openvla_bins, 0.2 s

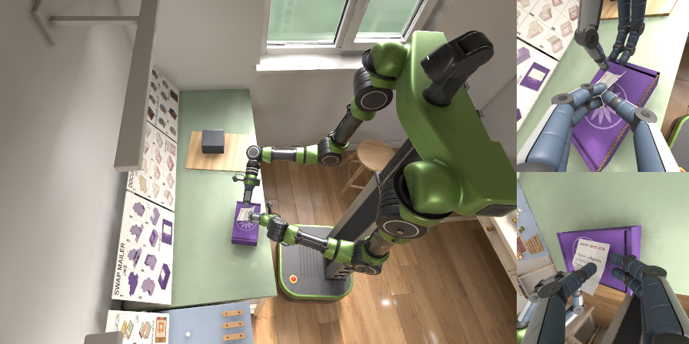R -57 148 1416, -16 90 41, 4 -41 91, 19, tips 0 -17 145, 12 18 147, -12 20 147. L -27 201 1374, -69 -10 72, 73 -7 68, 0, tips 0 5 144, 12 -3 146, -12 -6 145. Base. Camera 1387, 6 -52 -85

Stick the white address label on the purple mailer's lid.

116 134 120 132 121 134 30 128 128 128 128 128 128 128 127 128 129 130 131 141 124 113 0 128 128 128 128 128 128 128 128 128 128 128 128
